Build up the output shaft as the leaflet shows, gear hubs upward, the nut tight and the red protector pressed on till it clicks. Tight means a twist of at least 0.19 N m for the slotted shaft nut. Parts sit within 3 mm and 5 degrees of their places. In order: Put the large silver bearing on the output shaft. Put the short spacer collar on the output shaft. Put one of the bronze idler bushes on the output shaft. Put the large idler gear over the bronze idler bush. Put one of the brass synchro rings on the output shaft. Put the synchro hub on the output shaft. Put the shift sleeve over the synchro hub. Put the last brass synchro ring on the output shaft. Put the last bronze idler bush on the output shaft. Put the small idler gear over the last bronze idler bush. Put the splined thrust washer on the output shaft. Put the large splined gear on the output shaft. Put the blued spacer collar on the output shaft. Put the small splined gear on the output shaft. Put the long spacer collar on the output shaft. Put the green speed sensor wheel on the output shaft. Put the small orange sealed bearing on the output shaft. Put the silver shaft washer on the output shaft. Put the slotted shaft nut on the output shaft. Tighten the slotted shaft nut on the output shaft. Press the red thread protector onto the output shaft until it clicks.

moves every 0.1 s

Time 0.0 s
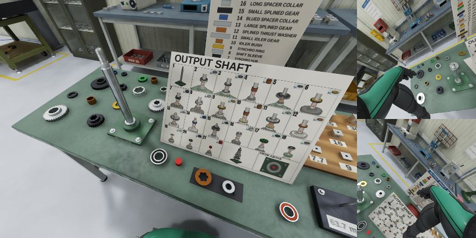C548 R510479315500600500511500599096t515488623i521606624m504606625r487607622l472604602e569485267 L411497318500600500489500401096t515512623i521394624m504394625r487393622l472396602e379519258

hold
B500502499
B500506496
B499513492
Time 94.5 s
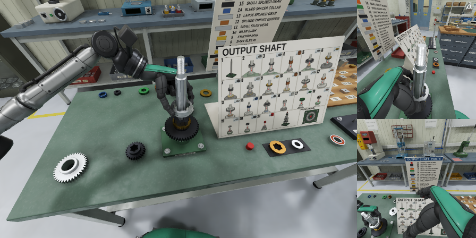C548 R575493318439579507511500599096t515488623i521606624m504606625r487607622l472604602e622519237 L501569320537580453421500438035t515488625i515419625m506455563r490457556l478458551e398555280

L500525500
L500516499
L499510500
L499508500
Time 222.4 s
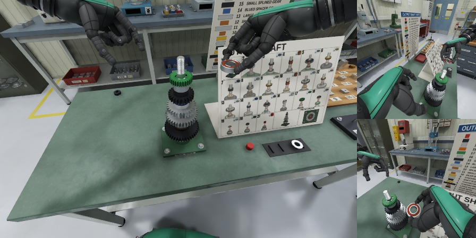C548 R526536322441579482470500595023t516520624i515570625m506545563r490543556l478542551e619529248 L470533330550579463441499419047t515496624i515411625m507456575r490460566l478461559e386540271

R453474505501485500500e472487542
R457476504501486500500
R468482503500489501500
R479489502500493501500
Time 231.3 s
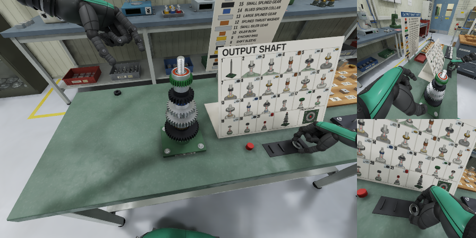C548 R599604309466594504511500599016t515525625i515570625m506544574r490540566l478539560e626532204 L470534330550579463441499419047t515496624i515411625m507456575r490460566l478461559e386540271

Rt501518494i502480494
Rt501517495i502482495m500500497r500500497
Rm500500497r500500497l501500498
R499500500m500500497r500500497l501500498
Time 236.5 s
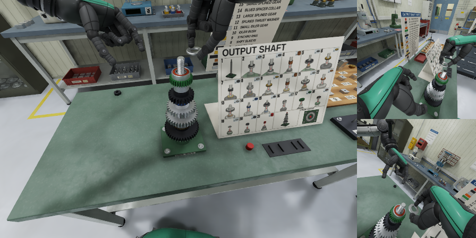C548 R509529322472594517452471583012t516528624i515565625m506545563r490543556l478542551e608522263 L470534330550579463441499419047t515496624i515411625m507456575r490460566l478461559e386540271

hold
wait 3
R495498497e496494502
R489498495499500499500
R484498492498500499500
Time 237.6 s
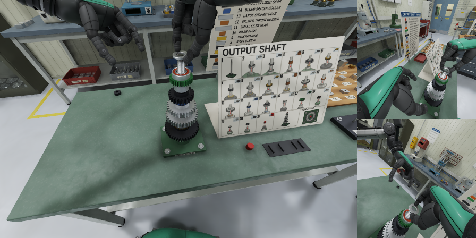C548 R501530318473595515452473583012t515528624i515565625m506545563r490543556l478542551e604519267 L470534330550579463441499419047t515496624i515411625m507456575r490460566l478461559e386540271

R500508500
R500508500
R500508500
R500509500
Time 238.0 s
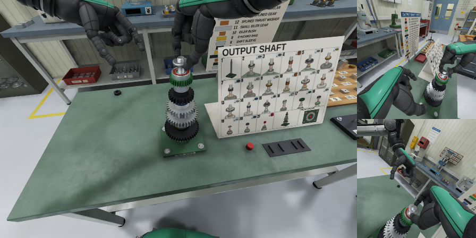C548 R501533318473595515452473583012t515528624i515565625m506545563r490543556l478542551e604521267 L470534330550579463441499419047t515496624i515411625m507456575r490460566l478461559e386540271

R500510500
R500509500
R500507500
R500505500499500500500
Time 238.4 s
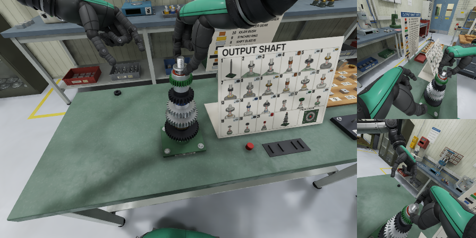C548 R501536318472595516452472583011t515529624i515565625m506545563r490543556l478542551e605523267 L470533330550579463441499419047t515496624i515411625m507456575r490460566l478461559e386540271

hold
Rt501513497i503482494
hold
hold
R499504501499500499500
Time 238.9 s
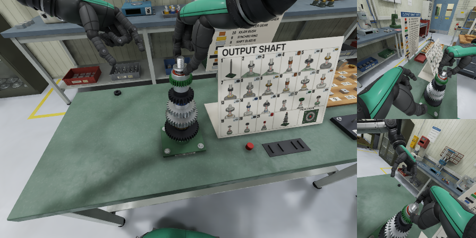C548 R501536318472595515452473583011t515530624i516566625m506545563r490543556l478542551e605523267 L470534330550579463441499419047t515496624i515411625m507456575r490460566l478461559e386540271

R498504501497500498500
R498504501495500497500
R498505502494500496500
R498504502494500496500t501515495i502484495
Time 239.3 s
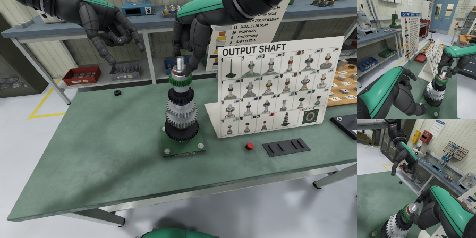C548 R501536318476597508451481585011t515529624i516565625m506545563r490543556l478542551e603521268 L470534330550579463441499419047t515496624i515411625m507456575r490460566l478461559e386540271

R499503502494500496500
R499503502495500497500
R499502501496500498500
hold
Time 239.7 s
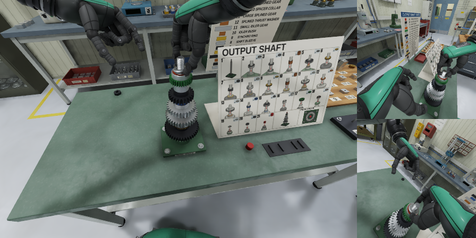C548 R501537319480598502450488586011t516529623i515566625m506545563r490543556l478542551e600520270 L470533330550579463441499419047t515496624i515411625m507456575r490460566l478461559e386540271

hold
Rt500511497i502488496 L495505505501498501500i500501500
R499500501t500504499i501496499 L489510511502495503500t500498500
Rt500499500i500501500 L481518519503491506500t500496500i500505500m500500499
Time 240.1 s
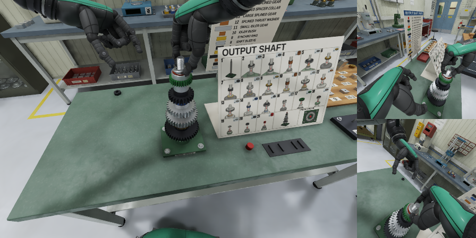C548 R501537319480598502450488586012t516528623i515565625m506545563r490543556l478542551e600520270 L467536333549581467445499417045t515495624i515412625m507456575r490460566l478461559e385540270

Rt500499500i500502500 L475524525504489507500t500498500i500502500m500501500
R500500500t500499500i500503500 L471529529505487509500t500497500i500504500
R501499501t500498500i500504500 L469531531505486510500t500492500i500509500m500500498r500500498l501500499
R508497504t500495500i500507500m500500502r500499501l500499501 L469530531505485510500t499500500i500502500m499500500r500500501l501500500
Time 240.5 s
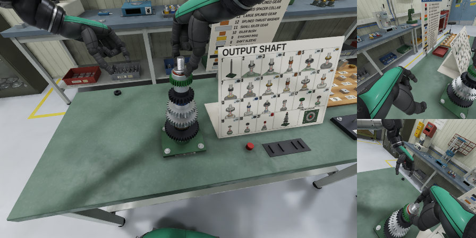C548 R501536319480598501450489586016t516525624i515569625m506545563r490543556l478542551e600520270 L455548345543588481461499408035t515489624i515420625m506457573r490460565l479461559e383540267

R517496509t500488500i500511500m500499506r500499502l500500503 L470530531504486510500t500495500i500505500m500500499r500500499
R530493513499503502500t500490501i500509501r500498506l500499504 L470531532504486511500t500501500i500497500m500500501r500500501l500500501
R539491513497506504500m500500506r500499504l501498506 L471531532504486511500t500499500i499499500
R541493508494510507500m500500506e521504479 L470531532503485511500
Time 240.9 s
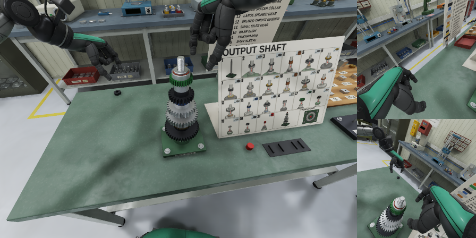C548 R514534323476597500455489589032t515515624i515579626m506544570r490541561l478540557e605522266 L442561359533594493480499402036t515489625i515419625m506457574r490460566l479461560e383542266

R538498502493513509500r500498503l500500502e522505476 L470530532502485511500t500498500i500501500
R535500498493514510500r500498503l500500502e522506474 L470530532502485511500t500496500i500504500
R535501497493514510500r500499503 L471531532501485512500t500498500i500502500
R535500498494515511500l501499502 L471532533501485512500t500497500i500503500
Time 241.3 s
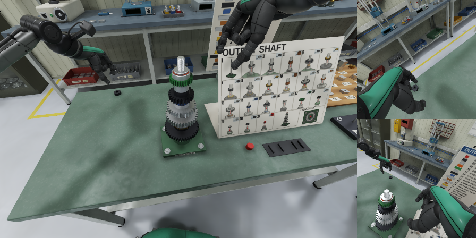C548 R528533323462593497475493597032t516515625i515579626m506544574r490539564l478540559e614524255 L430574372519598499500499400032t515486625i515422625m506457574r490460566l479461560e386544271

R535500498494515511500r500501501 L471531533500486511500t500492499i501508499m500500498r500500498l500500498e515504517
R535501497495515511500r500501501 L472532531500486510500t500499500i500502500m500500501r500500499l501500500e517504518
R534501496496515511500r500501501 L475531529500487510500t500494499i500505499m500500499r500500499l500500499e519505519
R533501496497514511500 L480534524500489509500t500502500i500497500m500500501r500500501l500500501
